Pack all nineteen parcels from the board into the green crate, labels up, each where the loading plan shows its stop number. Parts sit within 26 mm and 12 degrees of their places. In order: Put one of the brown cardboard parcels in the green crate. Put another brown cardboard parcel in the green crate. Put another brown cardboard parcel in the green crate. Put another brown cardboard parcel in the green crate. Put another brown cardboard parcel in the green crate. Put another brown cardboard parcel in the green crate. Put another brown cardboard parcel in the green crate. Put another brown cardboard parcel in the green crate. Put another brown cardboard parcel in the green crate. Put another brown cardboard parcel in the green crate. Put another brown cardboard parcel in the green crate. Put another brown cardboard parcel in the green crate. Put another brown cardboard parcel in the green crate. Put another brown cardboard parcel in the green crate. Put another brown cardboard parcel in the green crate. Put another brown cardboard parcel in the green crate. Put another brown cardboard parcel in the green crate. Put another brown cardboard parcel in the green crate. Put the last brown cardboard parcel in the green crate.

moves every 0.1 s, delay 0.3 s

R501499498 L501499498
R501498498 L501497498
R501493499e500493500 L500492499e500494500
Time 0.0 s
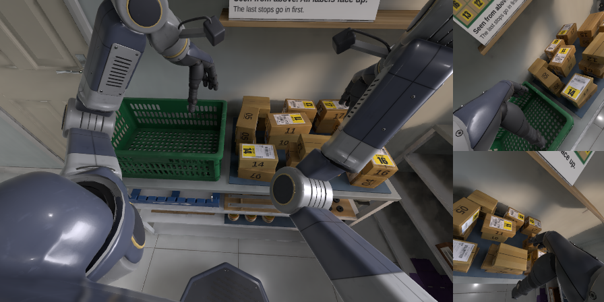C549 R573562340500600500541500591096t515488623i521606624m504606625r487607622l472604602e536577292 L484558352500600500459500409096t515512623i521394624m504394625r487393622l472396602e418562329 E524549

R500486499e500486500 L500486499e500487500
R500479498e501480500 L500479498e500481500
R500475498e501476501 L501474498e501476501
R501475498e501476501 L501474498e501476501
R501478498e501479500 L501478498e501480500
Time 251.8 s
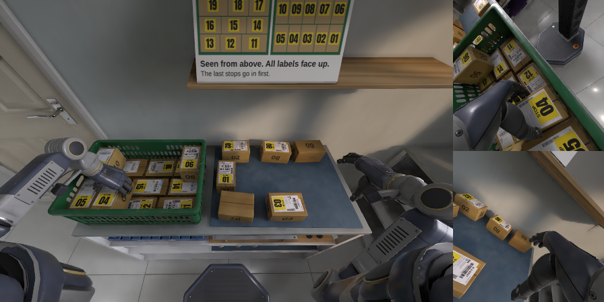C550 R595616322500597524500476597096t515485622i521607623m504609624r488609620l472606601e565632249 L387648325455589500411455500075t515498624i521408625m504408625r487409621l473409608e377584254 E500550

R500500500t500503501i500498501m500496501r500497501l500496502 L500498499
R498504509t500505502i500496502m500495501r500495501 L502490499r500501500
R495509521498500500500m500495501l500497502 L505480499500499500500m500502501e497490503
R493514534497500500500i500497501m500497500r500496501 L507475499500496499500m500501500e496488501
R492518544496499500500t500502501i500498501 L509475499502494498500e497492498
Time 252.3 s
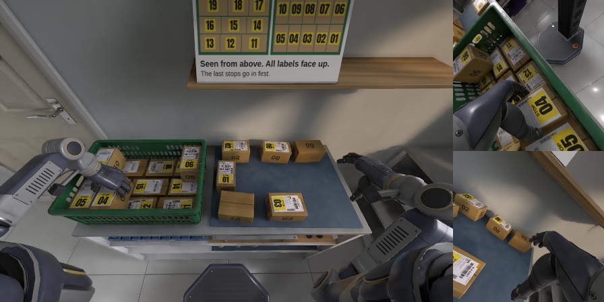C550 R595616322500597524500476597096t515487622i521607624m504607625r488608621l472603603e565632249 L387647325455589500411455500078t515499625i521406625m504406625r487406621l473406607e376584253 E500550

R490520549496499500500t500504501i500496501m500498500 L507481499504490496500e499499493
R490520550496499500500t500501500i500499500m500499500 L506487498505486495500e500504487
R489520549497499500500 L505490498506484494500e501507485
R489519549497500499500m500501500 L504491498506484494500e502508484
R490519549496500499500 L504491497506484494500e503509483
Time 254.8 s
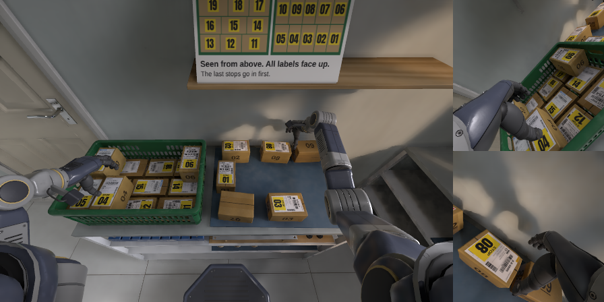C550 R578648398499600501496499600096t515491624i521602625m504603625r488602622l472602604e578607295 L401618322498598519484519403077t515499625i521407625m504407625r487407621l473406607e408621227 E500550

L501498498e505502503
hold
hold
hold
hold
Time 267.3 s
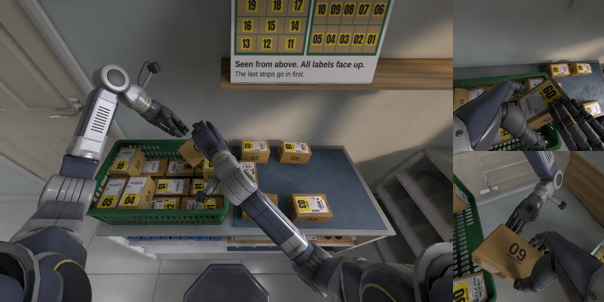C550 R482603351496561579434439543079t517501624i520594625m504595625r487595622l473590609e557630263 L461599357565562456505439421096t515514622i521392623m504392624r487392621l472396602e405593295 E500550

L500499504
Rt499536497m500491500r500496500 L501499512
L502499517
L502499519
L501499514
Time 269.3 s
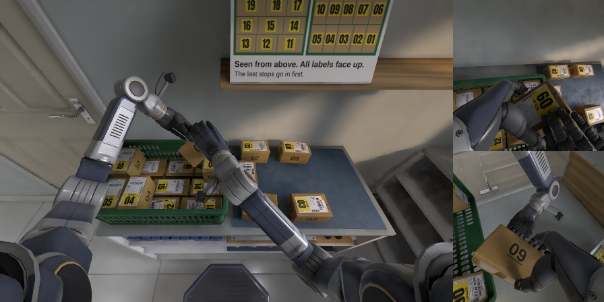C550 R482603351495561579434439543079t515500624i520594625m504595625r487595622l472591609e556630263 L469608360566562458506439421096t515514622i521392623m504392624r487392621l472396602e409597296 E500550

Lm500504501r500504501l500505503
Lt500497501i500503501m500506500r500506500l499505502
Lt500495500i500505500r500505500
Lt500494500m500505500r500505500l500502501
Lt500495500i500505500m500506500r500505500l500505502
Lt499500500i500498500r500505500l500512502
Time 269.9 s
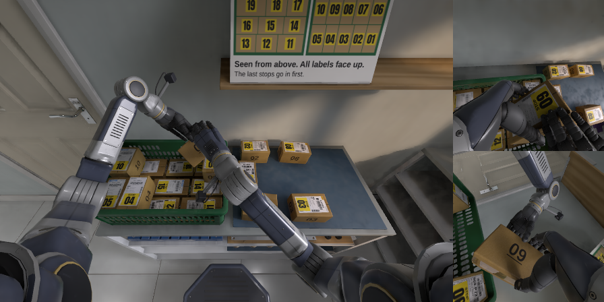C550 R482603351495561579434439543079t515500624i520594625m504595625r487595622l472591609e556630263 L469608360566562458506439421096t515509624i521398625m504399625r487398621l472404607e409597296 E500550

Lt500493501i500503501m500501500r500501500l501500500
Lt500481502i500509501m500503500r500502500l500495499
Lt500471501i500515501m500505500r500503501
Lt501470500i500515501m500508500r501505501
Lm500509500
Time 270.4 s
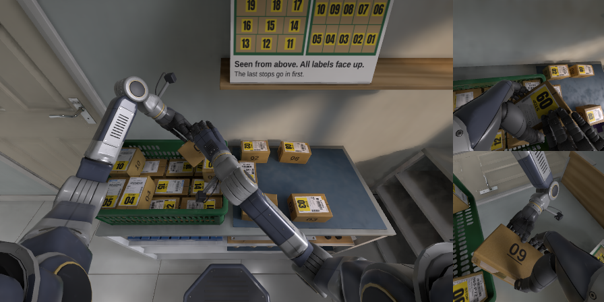C550 R482603351495561579434438543079t515501624i520594625m504595625r487595622l472591609e556630263 L469608360566562458506439421088t515505624i521402626m504402625r487402621l472409608e409597296 E500550

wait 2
Rt501518500i500491501m500495500r500498500 Li499515502r500505501
Rt500499500i500499500m500499500r500499500
Rt500499500i500501500m500502500r500502500l500501499
Rt499498500i500503500m500503500r500503500l500503499
R501500498t499498500i500504500m500504500r500505500l500504498
Rt499492500i500504501m500508500r500507500l500509496
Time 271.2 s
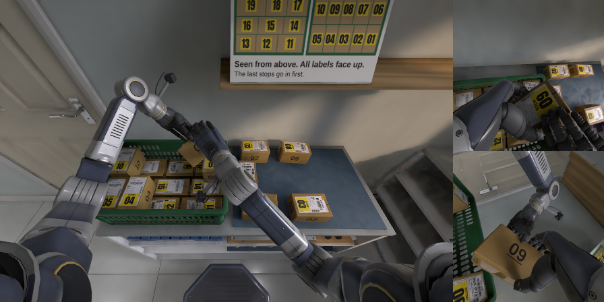C550 R482603351495561579434438543083t516498624i521595625m504595625r487595622l473590609e556630263 L469608360566562457506439421085t515502624i521403625m504402625r487402622l473407608e410597296 E500550

Rt500491499i500507499m500508500r500507500l500508496
Rt500494499m500505500l499510495
Rt500499500i500502499m500501500
hold
hold
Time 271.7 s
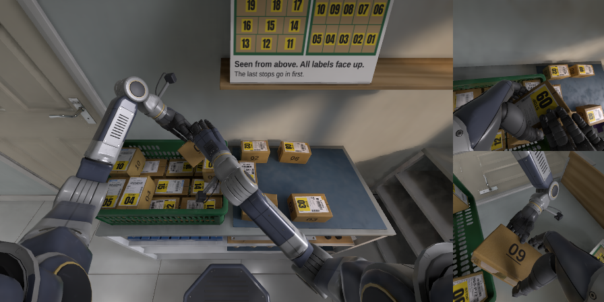C550 R482603351495561579434438543096t515488623i521602625m504605625r487605622l473600605e556630263 L469608360566562458506439421085t516502624i521402625m504402625r487402622l473407608e409597296 E500550

hold
R501491489 L500505508
R503483478 L498511516501501499500
R511479471498501500500 L494510513504507500500t499472500i500516501r501504500
R520481470497503501500 L491504506508513500500e497493503
R532491478495505503500 L489500502509515500500
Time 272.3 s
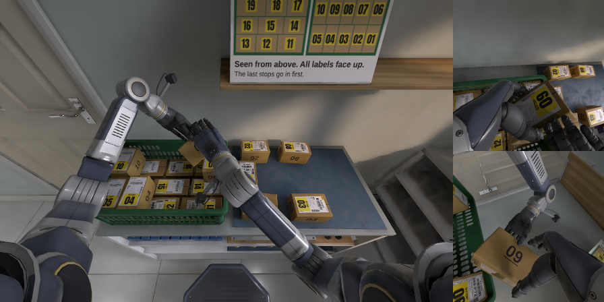C550 R482600347495561579434438543096t515489623i521600626m504605625r487605622l472601604e556631262 L468611363566562457505440420085t516502624i521402625m503402625r487402622l473407608e411597297 E500550

R543501489492507504500 L487498499510516500500t501472500m501509501r500505501
R548506495491508504500 L488498499510516501500
R548507496492508504500 L488498499510516501500
R548507496492508504500 L488498499510516500500
R548506495491508504500 L488498499510516500500
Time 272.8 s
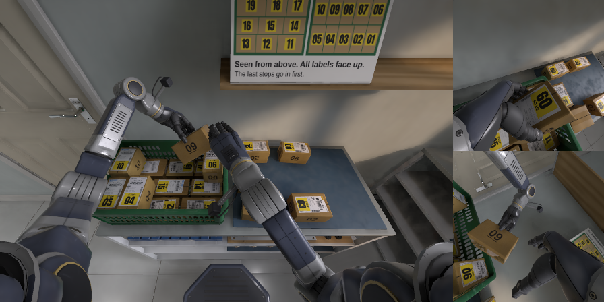C550 R501597338499569572442441556096t515489623i521600626m504605625r487605622l472602604e556633250 L462612365552570452482454413085t514502624i521403625m504402625r487401621l473407608e409594298 E500550

R548507494491508504500 L488498499510517500500
R548507494492508504500 L488498498510517500500
R548507495492508504500 L488498498510516501500
R547508494492508504500 L488498498510516501500
R547508493492508504500 L488498498509516500500
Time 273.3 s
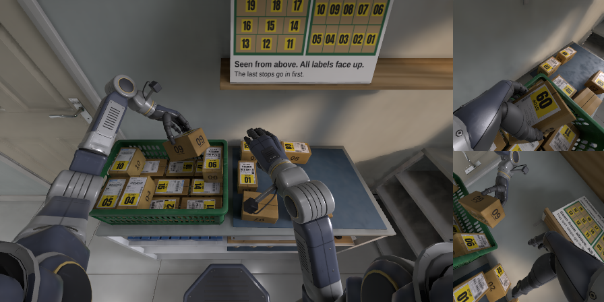C550 R527601335503580560456447572096t515489623i521600626m504605625r487605622l472602604e552633238 L454613365537580452455470416085t514502624i521403625m504402625r487401621l473407608e407593298 E500550

R547508493492508504500 L488498498509516500500
R548508492492508504500 L488498498510516501500
R548508491492508504500 L488498498510517501500e495492501
R547508490492508504500 L487498498510517500500
R547509490492508504500 L487498498510516500500t502473500
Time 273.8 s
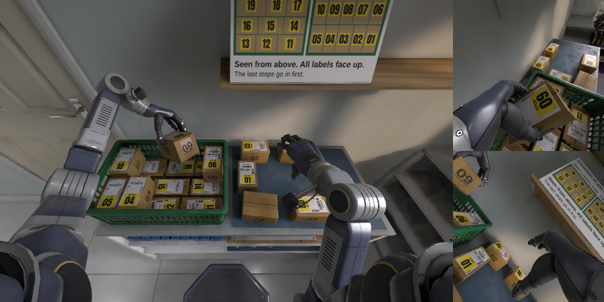C550 R552606331504588547472455585096t515489623i521600626m504605625r487605622l472602604e550633240 L447613365522588459431484429085t515502624i521403625m504402625r487401621l473407608e406591298 E500550

R547509489492508504500 L488498497510516500500
R546509488493507504500 L488498497509516501500
R546509487493507504500 L487498497509516501500
R545509487493508504500 L487498497510516500500
R539508488494507503500 L487498497510516500500
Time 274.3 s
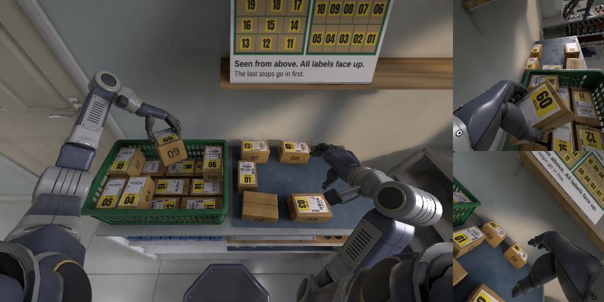C550 R577611326502594534488467593096t515489623i521600626m504605625r487605622l472602604e556633247 L439613365510595471413494452085t516502624i521403625m504402625r487402622l473407608e404588298 E500550

R530506489496505502500e513497504 L487499497510517501500
R516503493498503501500 L487499497510517501500
R505501497 L487498497510516500500
L488498497509515500500
L489499498507513501500
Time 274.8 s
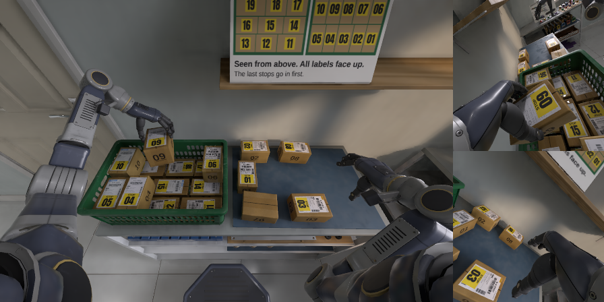C550 R595615320500597525499475597096t515489623i521600626m504605625r487605622l472602604e562632251 L431613365502599488402500481085t516502624i521403625m504402625r487402622l473407608e402586297 E500550

L494499498504508501500
Lt499472500
hold
L500498499
L500498499
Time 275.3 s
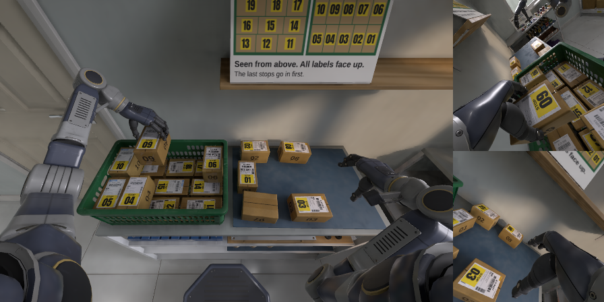C550 R595615320501597525500475597096t515489623i521600626m504605625r487605622l472602604e563632251 L427613365501600498400501500085t516502625i521403625m504402625r487402622l473407608e401585297 E500550

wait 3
R500500498 L500497498
Lt498472500i500516502
hold
hold
B500504500
B500516500
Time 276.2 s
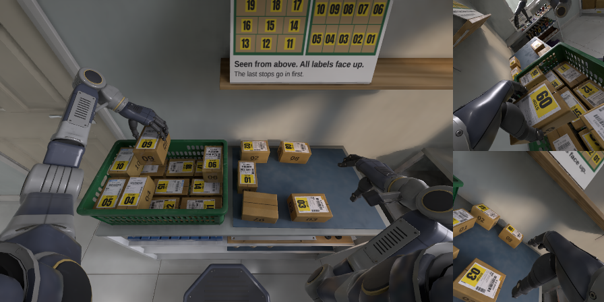C550 R595615320501597525500475597096t515489623i521600626m504605625r487605622l472602604e562632251 L426613365500600498400500499085t515502624i521403625m504402625r487402622l473407608e401585297 E500550

B499529501
B499534501
B500528501
R499499499 B500514500
hold
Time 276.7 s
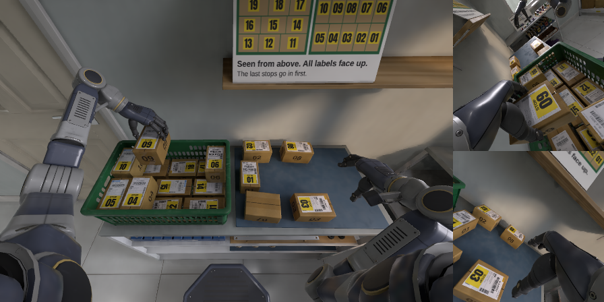C550 R594616320500597525500475597096t515489623i521600626m504605625r487605622l472602604e558632251 L426613365500600498400500499085t515502624i521403625m504402625r487402622l473407608e397585297 E500550

hold
hold
hold
Lt501472500i499516501
hold
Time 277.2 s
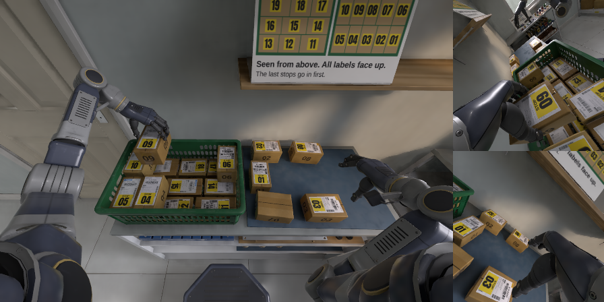C550 R595616320500597525500475597096t515489623i521600626m504605625r487605622l472602604e562632251 L427613365500600498400500500085t515502624i521403626m504402625r487402622l473407608e400585297 E500550

hold
hold
hold
L502508499
L500519499501499500500
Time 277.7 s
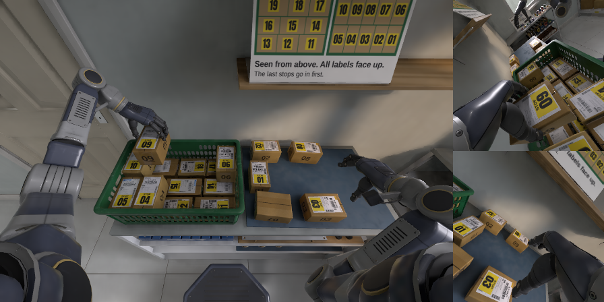C550 R595615320501597525500475597096t515489623i521600626m504605625r487605622l472602604e563632251 L427613365501600498400501499085t515502624i521403625m504402625r487402622l473407608e401585297 E500550

L500523499
L500520500
L501511500
hold
hold
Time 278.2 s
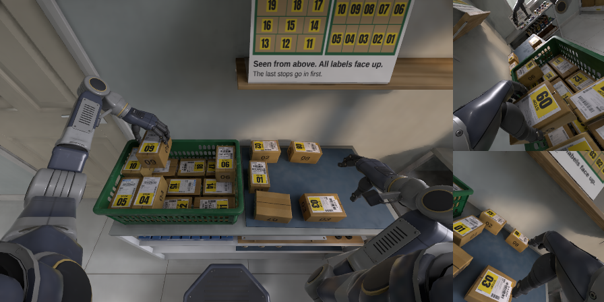C550 R595615320501597525500475597096t515489623i521600626m504605625r487605622l472602604e563632251 L427621365501600499400501498085t515502624i521403625m504402625r487402622l473407608e402589296 E500550

hold
hold
hold
hold
L500498498
hold
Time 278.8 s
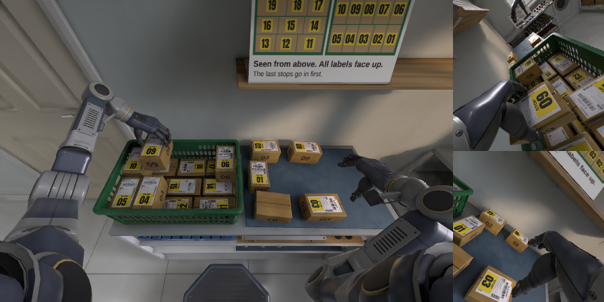C550 R595615320501597525500475597096t515489623i521600626m504605625r487605622l472602604e562632251 L427623365500600499400500499085t515502624i521403625m504402625r487402622l473407608e402590296 E500550

L500498499
L500498499
hold
L500503499501499501500
L500512500503499501500
L500521499503500501500
L501526499
L501528499
L500529499
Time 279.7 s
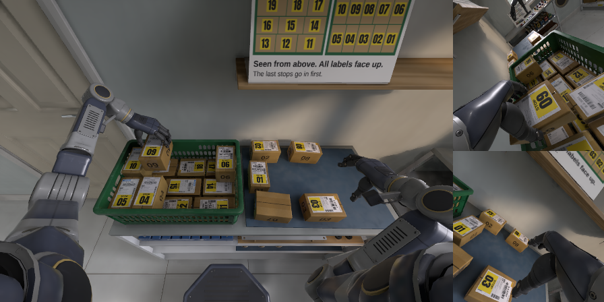C550 R595615320501597525500475597096t515489623i521600626m504605625r487605622l472602604e562632251 L426627366500600501400500498085t515502624i521403625m504402625r487402622l473407608e402593294 E500550

L500529499
L500528498e503505498
L500524498
L500517499
L501508499
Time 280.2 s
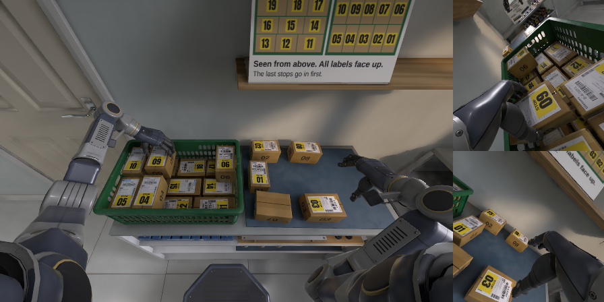C550 R595615320501597525500475597096t515489623i521600626m504605625r487605622l472602604e562632251 L426644366499600502400499498085t515502624i521403625m504402625r487402622l473407608e405597293 E500550

L501502499
hold
hold
Lt500486501i500508501m500504500r501502500l500499500
Lt500499500i501500500m500500501r501500500l500499500
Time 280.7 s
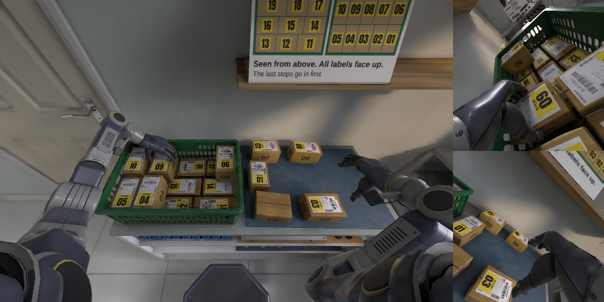C550 R595615320501597525500475597096t515489623i521600626m504605625r487605622l472602604e562632251 L426650366499600502400499498085t515503624i521403625m504402625r487402622l473407608e406598293 E500550

Lt500501500i500498500m500498500r500498500
Lt500502500i500497500m500497500r500497500l500498499
Lt500502501m500496500r499496500l500496498
Lt500504500i500497500m500495500r500495500l500492496
Lt500504500i500496500m500497500r500497500l499490495
Lt500503499
hold
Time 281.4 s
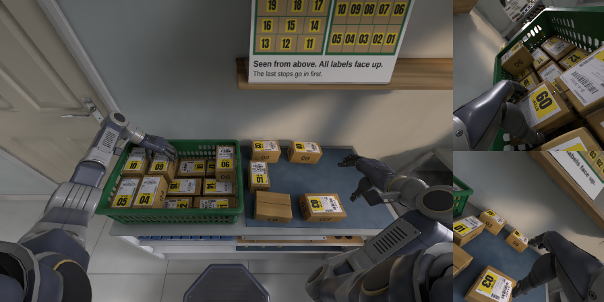C550 R595615320501597525500475597096t515489623i521600626m504605625r487605622l472602604e562632251 L426650366499600502400499498095t515509624i521399625m504398626r487397622l473406607e406598293 E500550

hold
L501499498500499503500i500499500
L503498498500500509500
L504497498500500514500t500501500
L505496497499500516500t499500500
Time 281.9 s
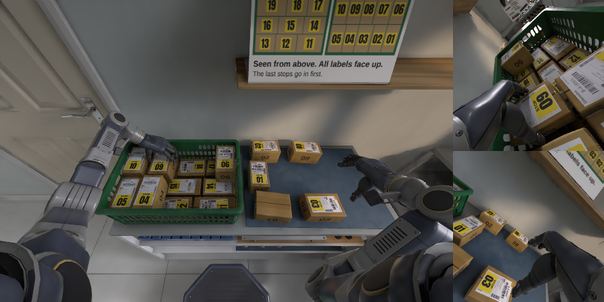C550 R595615320501597525500475597096t515489623i521600626m504605625r487605622l472602604e562632251 L426650366498600502400498498096t515510623i521397625m504396626r487396622l473401605e406599292 E500550

L506497497499500516500t500499500
L506497498499501517500
L505497498499501516500
L504497497499500515500
L504498497500500511500t500491501i500506500m500507499r500508500l500505503
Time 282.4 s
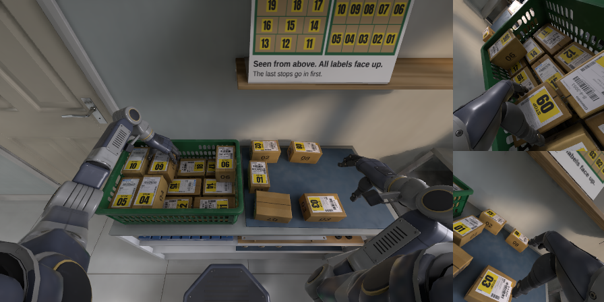C550 R595615320501597525500475597096t515489623i521600626m504605625r487605622l472602604e562632251 L428649365469595500405469499096t515510623i521396625m504396626r487396622l473400605e406598293 E500550

L503499498500500505500m500511499r500511500
L501499499t500492501i500505500m500504500r500504500
L500499499t500496500i500505500m500504500r500504500
L498500499t499500500i500503500m500501500r500500499l500499500
L493501499t500501500m500501500r500501500
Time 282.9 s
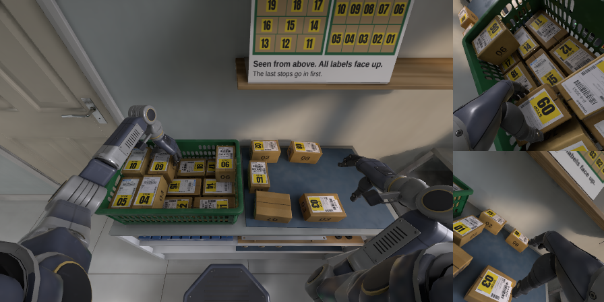C550 R595615320501597525500475597096t515489623i521600626m504605625r487605622l472602604e562632251 L429648364454589500411454499083t515501624i521403625m504405625r487405622l473405607e407597295 E500550

L488501499r500499500
L486502499l500499500
L488502499
Lm500501500
Li500501501
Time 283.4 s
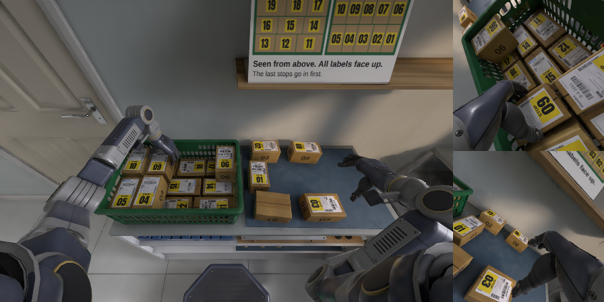C550 R595615320500597525500475597096t515489623i521600626m504605625r487605622l472602604e562632251 L425649365454589500411454499082t515501624i521405625m504404625r487405622l473405607e406597295 E500550

L499499499
Lm500502500
R494504499499500500500t500492496i501511495m500507497r500507497l499509494 L501494499i500503500e498495502
R485513500498501500500 L503484499m500503500
R474523500496502500500 L504477497501499500500
R465531500495503500500i500506497 L503475494502496498500m500501500
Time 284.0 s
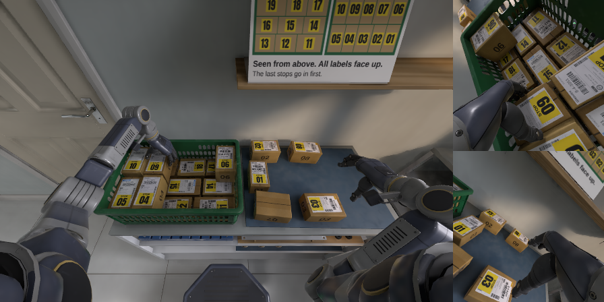C550 R595616320501597525500475597096t515489623i521600626m504605625r487605622l472602604e561632251 L424649364455589500411455499083t515501624i521404626m504404625r487405622l473404606e405596294 E500550

R460535501494503501500 L499478490503492496500i500499500m500499500
R458537501494503501500 L495484485505487495500
R459538501494503500500 L492489483505484494500
R459538501494503500500t500501500 L490491483506484494500
R459537502494503501500 L490491483506484494500
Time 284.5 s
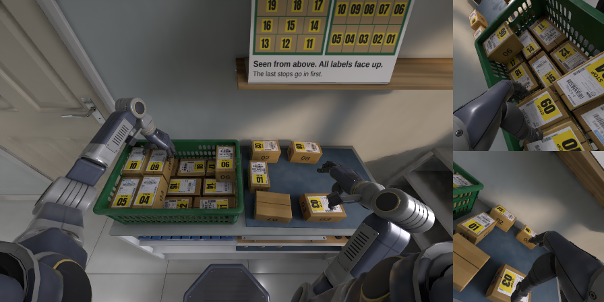C550 R578631321500599516504484599096t515482620i521607624m504612623r487612619l472608600e544632236 L425638362458591499410458490081t515501624i521406625m504406625r487405622l473404606e401597290 E500550

R460538502494503501500 L491490482506484494500e492514473
R464534501495503500500 L492490482506484494500
R471527500496502500500 L492491483506484494500
R482517500497501501500 L491491483505484494500
R493507500 L491490482505485494500
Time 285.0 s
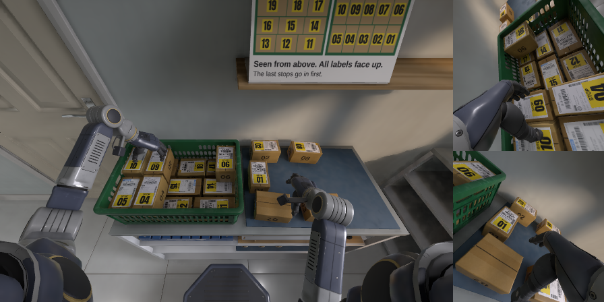C550 R556652322500600504510496599096t515483620i521607624m504612622r487612619l472608600e539629223 L420633353469595499414471458081t515501624i521406625m504405625r487405622l473404606e397606275 E500550

L491490482506485495500
L491491482506484495500
L492491482506484494500
R501500499 L491491482506484494500
L491490482505484494500
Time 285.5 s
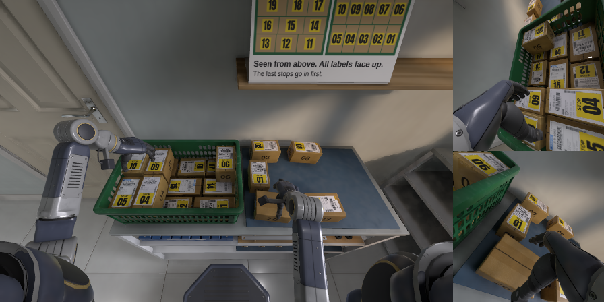C550 R549658322500600500512500599096t515483620i521607624m504612622r487612619l472609599e539629222 L415628344480598503428487432081t515501624i521406625m504405625r487405622l473404606e400614261 E500550

L492491482505484494500
L492491482506485494500
L491491482506485495500e517511482
L491491482506484495500e517510483
L492491482506484494500e520510486
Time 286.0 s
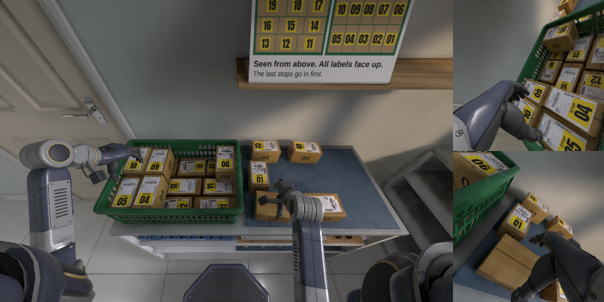C550 R549658322500600500512500599096t515483620i521607624m504612622r487612619l472609599e539629222 L410623335490599509452503413081t515501624i521406625m504405625r487405622l473404606e409623250 E500550

L492491482506484494500e523510489
L492491482505484494500e524509491
Rl500501499 L492491482505485494500
L493492483505486495500
L495494488504490496500
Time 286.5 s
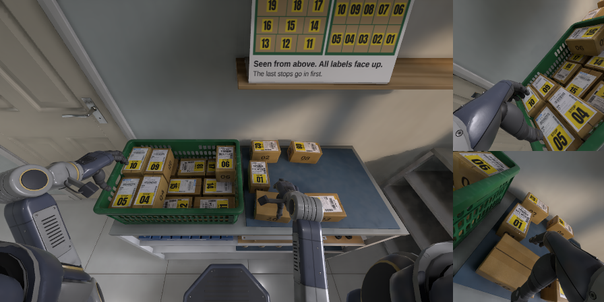C550 R549658322500600500512500599096t515483620i521607624m504612622r487612619l472609599e539628222 L406619326497598519481518404081t515501624i521406625m504405625r487405622l473404606e421628242 E500550

Rl499503498 L498497494
L500499498500499500500
hold
Rl500499500
R500505499l500499501
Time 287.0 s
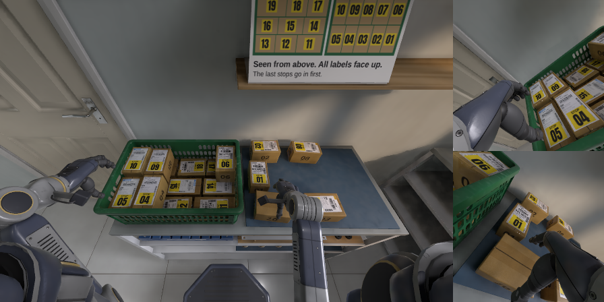C550 R549658322500600500512500599096t515483620i521607624m504612622r487612619l472609599e539629222 L403616320500597525500525403081t515501624i521406625m504405625r487405622l473404606e428631241 E500550

R501515499501501500500
R501520498
R501518498e492497495
R500512499
R501505499i500504498
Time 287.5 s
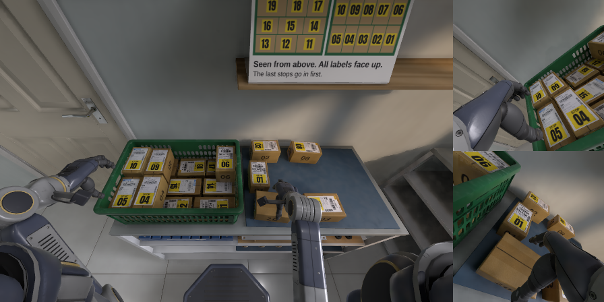C550 R549663322500600501512499599096t515483620i521607624m504612622r487612619l472610599e538628220 L403616320500597525500525403081t515501624i521406625m504405625r487405622l473404606e427631241 E500550

Ri500504497
Ri500505496
Rt500505503i500498501m500495503r500494503l501492505
R500500499
Rt500505502i500498501m500494502r500494502l500494504
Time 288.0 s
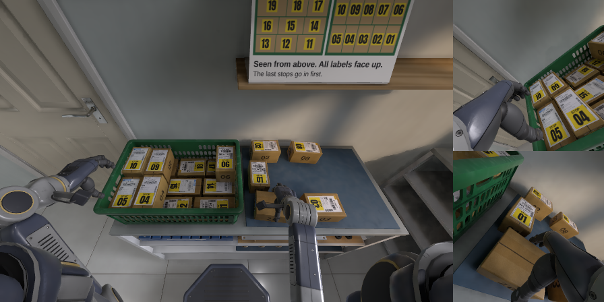C550 R549667322500600501512499599096t515483620i521609623m504612622r487612619l472609599e536627220 L403616320500597525500525403081t515501624i521406625m504405625r487405622l473404606e427631241 E500550

Rm500494501r500495500
Rt500501500m500495500r501500500l500499501
Rt500504501i500496501m500499500r500499500l500498501
Rt500516504i500492503m500498501r500497501
Rt501526505i500487504m500495501
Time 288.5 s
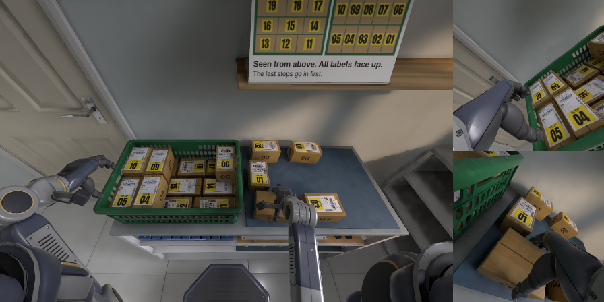C550 R549667322500600501513499599096t515486622i521608623m504605625r487605621l472602604e536627220 L403616320500597525500525403081t515501624i521406625m504405625r487405622l473404606e427631241 E500550

Rt501530505i500486504m500493501r500497501
Rt501530505i500483504m500490500
Rt501532505r500496501l500497501
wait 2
R501489499 L510497504499502494500t500508499i500495500m500491500r500492500l499494497
R501474499 L519494511497503488500t500516496i500483496m500483497r500485497l499487492
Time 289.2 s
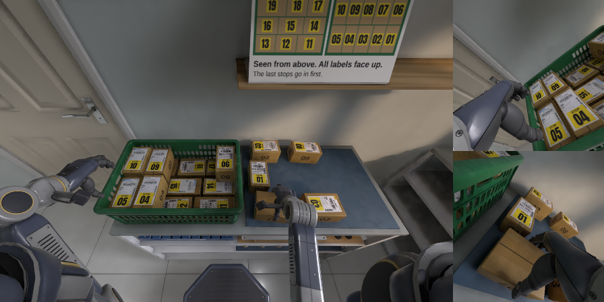C550 R549667322500600501512499599096t515487623i521605624m504604625r487604622l472598605e536627220 L403616320500597525500525403081t515501624i521406625m504405625r487405622l473404606e427631241 E500550

R500458500 L524493515496504485500t500517494i500481493m500482495r500483496l500487492
R500448500 L527494515496504483500t500513494m500488495r500487495
R500443501t499531505m500490501 L528494515496504482500m500494497l500494496
R499445502501500503500 L529493516496505482500
R494453505502501509500 L529493516496505483500
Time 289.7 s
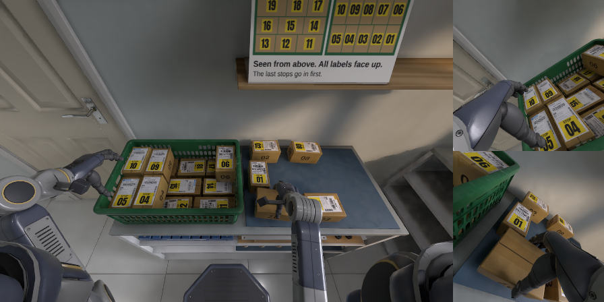C550 R549654322500600501512499599096t516488623i521606624m504604625r487604622l472597606e540629224 L412614325518596520499520402096t515517620i521389621m504388622r487389619l472391599e419628244 E500550

R489463509502501515500 L529494516496504483500
R487473512503501518500 L528494516496504482500
R486482512504501519500 L528494516496505482500e494496512
R486486512504501519500 L528494516496505482500e496496512
R486487512504501519500 L529495516496504482500e500498512
